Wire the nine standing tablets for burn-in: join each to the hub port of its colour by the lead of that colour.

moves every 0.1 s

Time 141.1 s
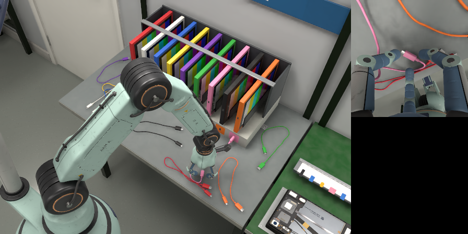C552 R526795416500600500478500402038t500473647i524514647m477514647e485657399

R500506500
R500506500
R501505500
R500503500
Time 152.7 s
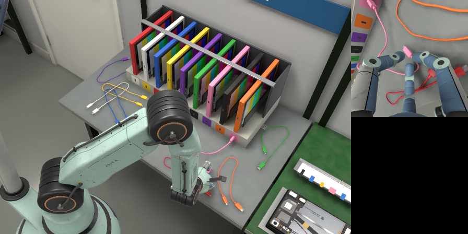C552 R529795414532569564468572438015t500481647i512507647m487507646e499665379

R502501505
R502502504
R502503504500500499500
R502504503
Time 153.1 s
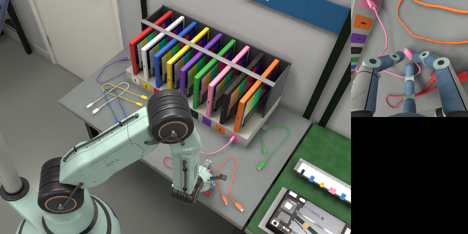C552 R530796416533569564469572438015t500481647i512507647m487507646e499666381

R502504502
R501503501
R500503500
hold
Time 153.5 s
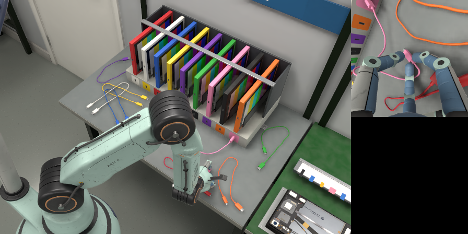C552 R530797416533569564469572438015t500481647i512507647m487507646e500668381

R500502500
R500503500
R499503500
R500503500
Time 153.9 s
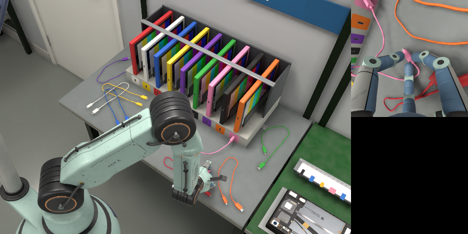C552 R530798416533569564469572439014t500481647i512505646m488505646e501669381

R500504500i500502500
R500500500
hold
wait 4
R500501500t500506500i496499501m504499501
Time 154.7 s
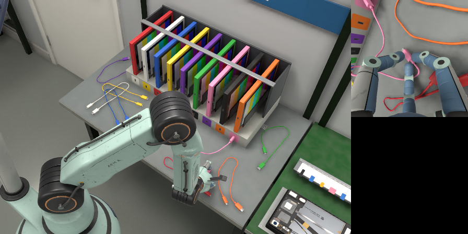C552 R530798416533569564469572438014t500481647i512506646m488506646e501668381

R500502500500500501500
Rt500506500
R500502500t500506500i495499500m505499500
Rt500505500i495499500m505499500
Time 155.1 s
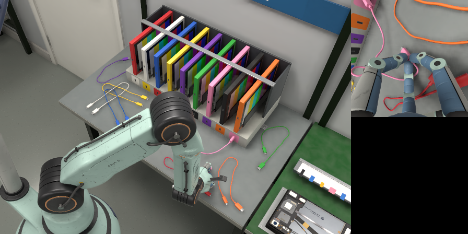C552 R530798416533569564468572439004t500488647i508503647m492503647e501669381

Rt500506500i495499500m505499500
R500502501t500506500i494499500m506499500
R500502501t500507499i493498499m507498499
Rt500509499
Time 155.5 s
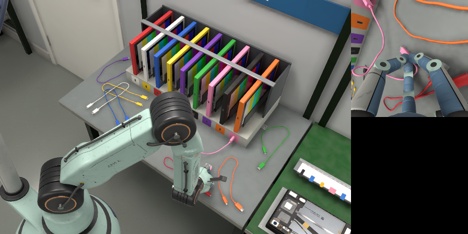C552 R530798416533569564468572439000t500493648i507501648m494501648e501669381

Rt500509495i489497494m511497494
Rt500511494i487495493m513495493
hold
hold
hold
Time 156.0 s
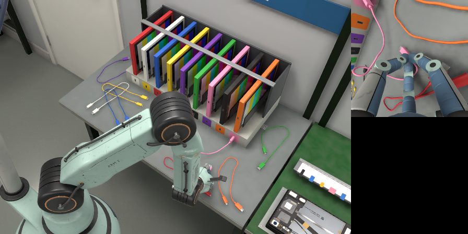C552 R530798416533569565468572439000t500492649i506501648m494501648e501669381

R500499501
R500497501
R500492500t500511495
R500487500
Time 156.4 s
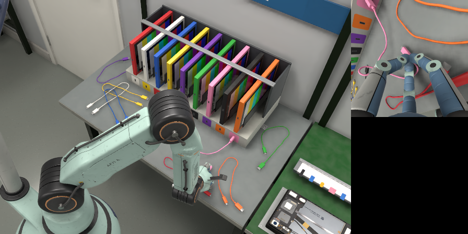C552 R530796416532569564468572438000t500493648i506503649m495502649e500667381

R501483500
R501482500i487493493
R500488500
hold
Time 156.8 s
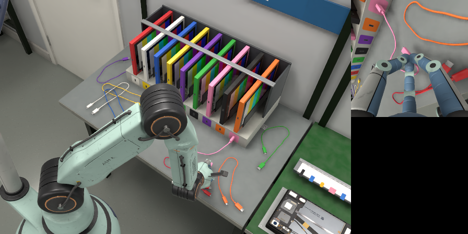C552 R530790416533569564468572438000t500493649i506503649m495503649e495661381

hold
hold
hold
hold
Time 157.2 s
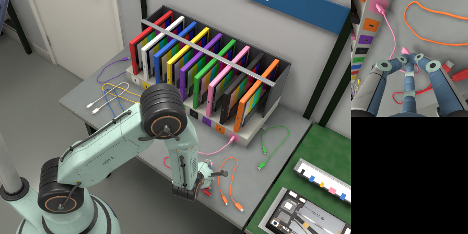C552 R530790416532569564468572438000t500493649i506503649m495503649e495661381

hold
hold
hold
hold
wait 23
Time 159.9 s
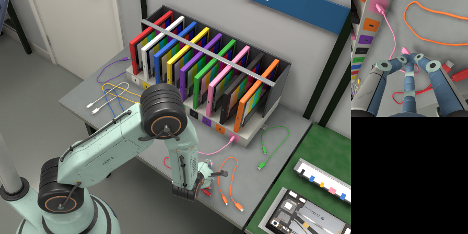C552 R530790416532569564468572438000t500493649i506503649m495503649e495661381

R500506500
R500511500
R500514500
R500513500
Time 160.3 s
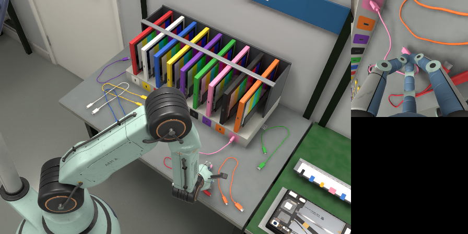C552 R530795416532569564468572438000t500493649i506503649m495503649e498665381

R500509500
R500506500
hold
hold
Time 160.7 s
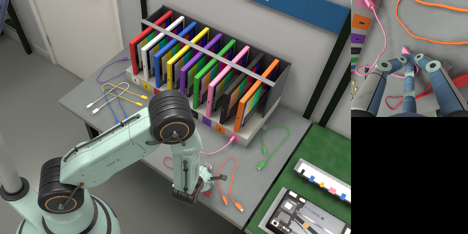C552 R530797416532569564468572438000t500493649i506503649m495503649e500667381

hold
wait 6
Rt500508496i490495494m509495494
Rt500497498i501501497m498501497
Rt500488499i512507498m488507498
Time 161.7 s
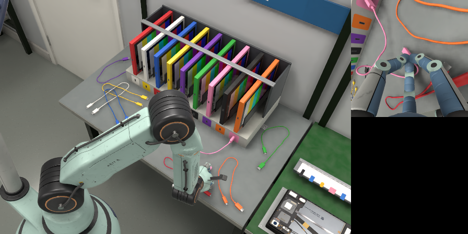C552 R530797416532569564468572438000t500491648i507504648m493504648e500667381

Rt500486499i515509498m485509498
Rt500486499i514508499m486508499
Ri508505500m492505500
Ri503502500
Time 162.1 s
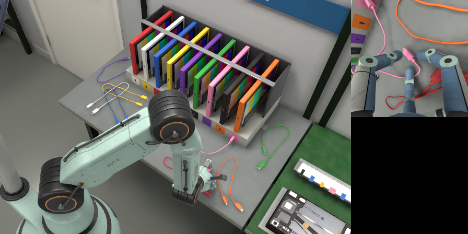C552 R530797416532569564468572439031t500476646i520511646m480511646e500667381

hold
Rm499501501
R500500500
R500498500i501501501
R500495500
R500491500
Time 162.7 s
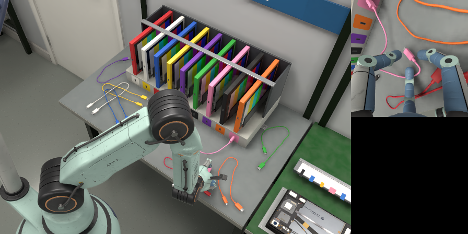C552 R530796416532569564468572438033t500476646i521512647m479512647e499666381

R500488500
R501487500499498499500
R501490501497494498500
R501492502496489497500
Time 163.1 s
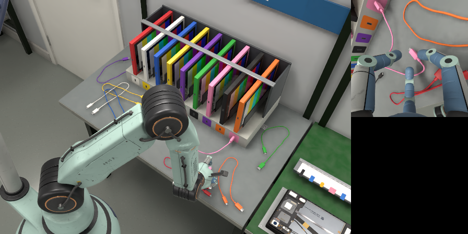C552 R530791416531570564472571436033t500476646i522512647m479512647e496662381

R501492503495486497500
R502492502494484496500
R501494502494483496500
R501496502494483496500
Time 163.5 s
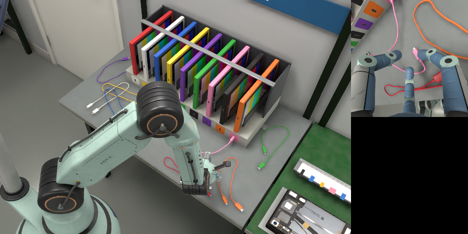C552 R530788417520574564492567426033t500476646i522512647m479512647e493658380

R502497502494484495500
R501498502494484495500
R501499502493484496500
R501499502493485496500
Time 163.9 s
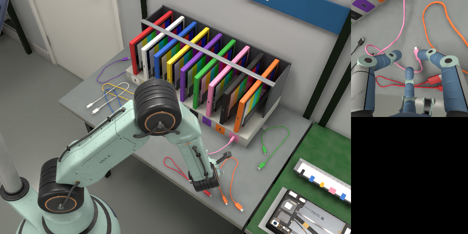C552 R531787418510579561515559421033t500476646i522512647m479512647e492657381

R501499502494484496500
R501499502494484495500
R501500502493484495500
R501500503493484495500
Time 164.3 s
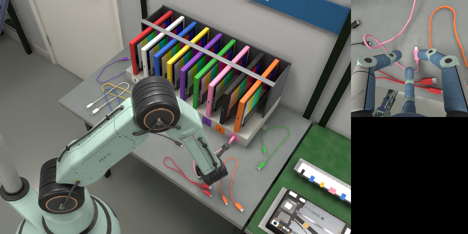C552 R531787418502584554538549422033t500476646i522512647m479512647e491657383

R501500502493485496500
R501500502493485496500
R501500502493484495500
R501501502493484495500
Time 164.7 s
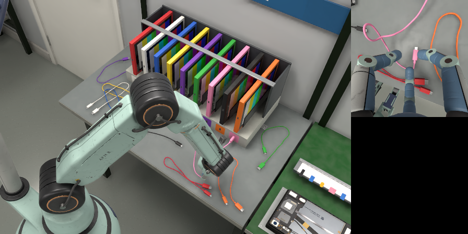C552 R531788419496589545559538429033t500476646i522512647m479512647e490657385

R501501503493484496500
R501500502493484496500
R501500502493484495500
R501500502494484495500
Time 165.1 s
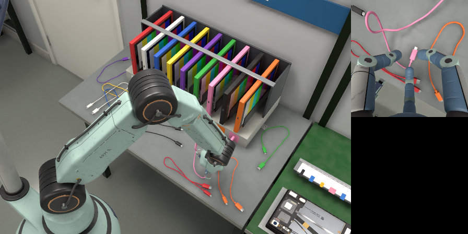C552 R531788419493594534577527442033t500476646i522512647m479512647e489657389

R501500502493484496500
R501501502493485496500
R501501503493485495500
R501500503493484495500
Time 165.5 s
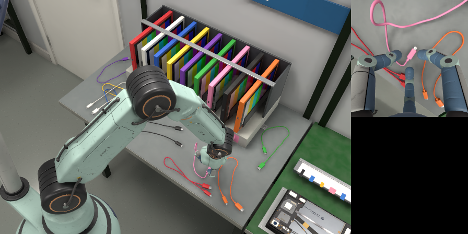C552 R532788420492597523590516460033t500476646i522512647m479512647e488657392

R501500502493484496500
R501501502493485496500
R502501502493485496500
R501500503493484496500
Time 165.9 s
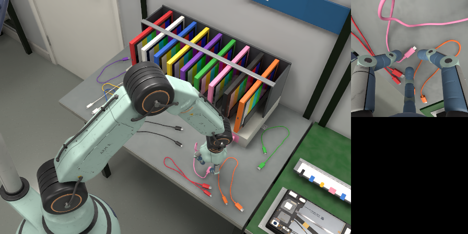C552 R533788420495599511598507482033t500476646i522512647m479512647e486657395

R501501503493484496500
R501501502494486496500
R501501501495489496500
R501505501497493498500
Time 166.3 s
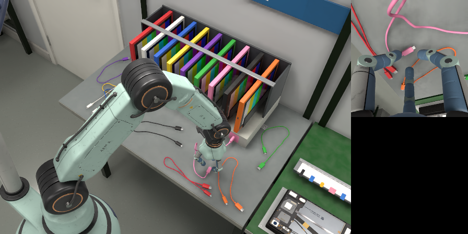C552 R533789421499600502600501502033t500476646i522512647m479512647e485658399

R500514501
R500514500
R500507500
hold
